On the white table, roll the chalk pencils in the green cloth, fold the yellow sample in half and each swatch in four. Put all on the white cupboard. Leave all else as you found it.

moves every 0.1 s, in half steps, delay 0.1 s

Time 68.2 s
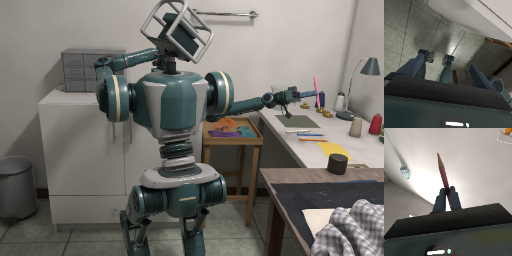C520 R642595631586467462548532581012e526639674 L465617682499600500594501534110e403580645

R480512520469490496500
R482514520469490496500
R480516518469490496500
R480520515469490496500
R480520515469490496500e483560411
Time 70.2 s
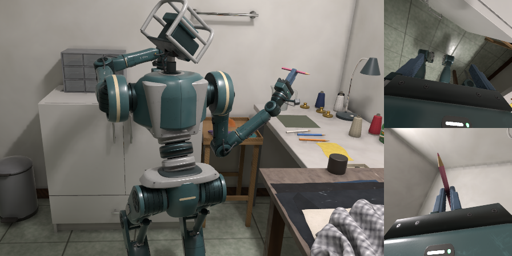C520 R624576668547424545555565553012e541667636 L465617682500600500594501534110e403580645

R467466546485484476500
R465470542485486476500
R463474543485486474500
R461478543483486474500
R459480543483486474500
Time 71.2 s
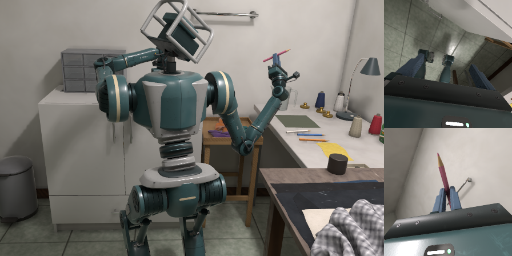C520 R605564691497431572569551552012e564662632 L465617682500600500594501534110e403580645

hold
R482498514493494489500
R461496531485490476500
R456498535483488472500
R456502533483486472500
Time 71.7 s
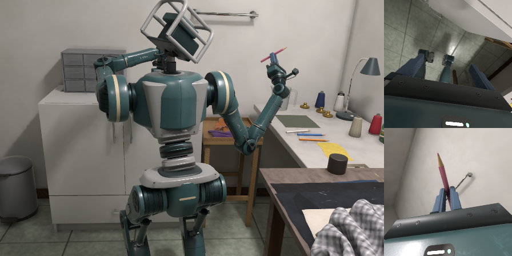C520 R600563694488436576571548551012e569660631 L465617682499600500594501534110e403580645

R455506530483486472500
R455508530483488472500
R457512527481488474500
R459516525481486472500
R460518523483486472500
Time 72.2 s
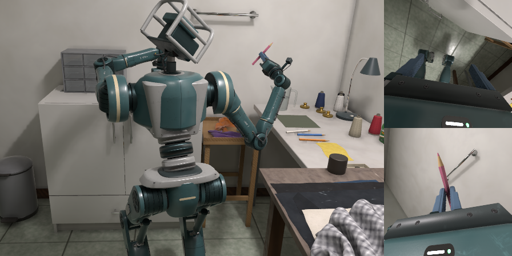C520 R588565703464456582576537553012e580653629 L465617682499600500594501534110e403580645

R460520521483488472500
R462524519481488472500
R464528516481488472500
R467528514481488472500
R469530512481486472500
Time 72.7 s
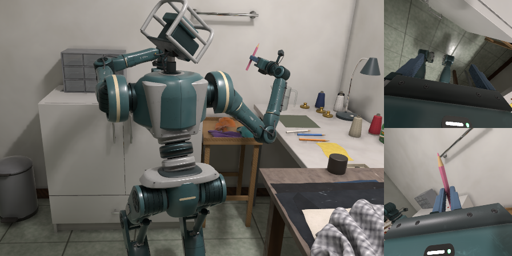C520 R577571708446484582578527557012e589645629 L465617682499600500594501534110e403580645

R473528509483488474500
R477528507483490478500
R480528504483490478500
R482528502483490478500
R484528500483490478500
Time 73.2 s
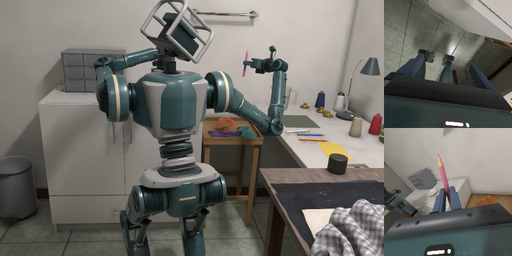C520 R570579711436512576577518561012e596636629 L465617682499600500594501534110e403580645

R486528500483490478500
R488528499483490478500
R490528497483490480500
R491528495483490480500
R493530495483490478500
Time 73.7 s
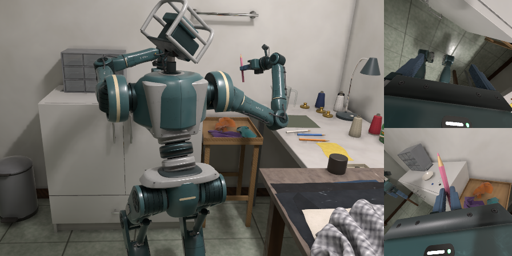C520 R567587711434537566574513566012e600628630 L465617682499600500594501534110e403580645

R493528493483490478500
R495528491483490478500
R499526490483490478500
R501526490483490478500
R501526488482490480500
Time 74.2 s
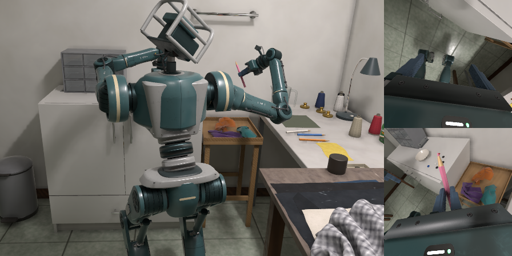C520 R565595709439560552570509571012e603620631 L465617682499600500594501534110e403580645

R500524486482490480500
R489526489483486478500
R473528495487480475500
R456526499491474477500
R442524503496472480500
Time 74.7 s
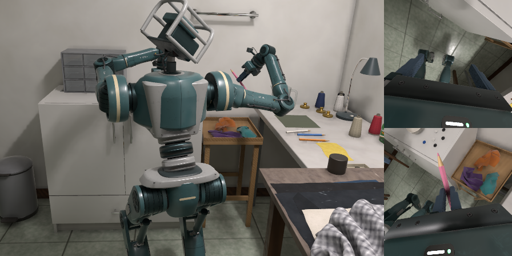C520 R562602706448578534562507579012e605610634 L465617682499600500594501534110e403580645

R440524503498472480500
R446522500500472480500
R453520496500472480500
R461522493499474478500
R467524492499474478500
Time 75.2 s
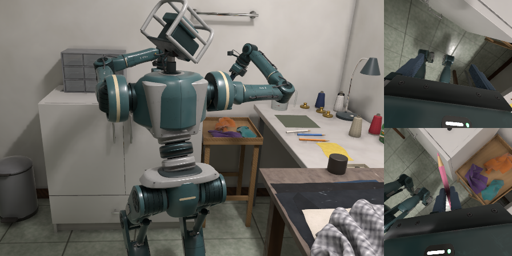C520 R548609706458589518539500592012e605596639 L465617682499600500594501534110e403580645

R473524491499476478500
R480524488499476476500
R488526485497476474500
R498528484495478472500
R508530481495480472500e490484515
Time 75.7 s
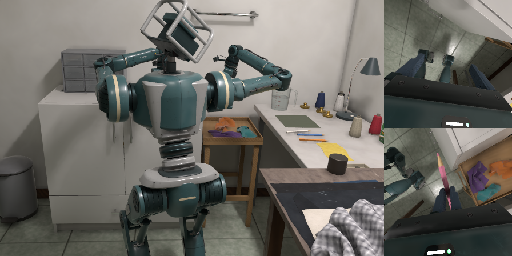C520 R541616703476597508515495599012e602584644 L465617682499600500594501534110e403580645

R517534478495480472500
R523534477493482473500
R516522484494488483500
R507510491497496492500
hold
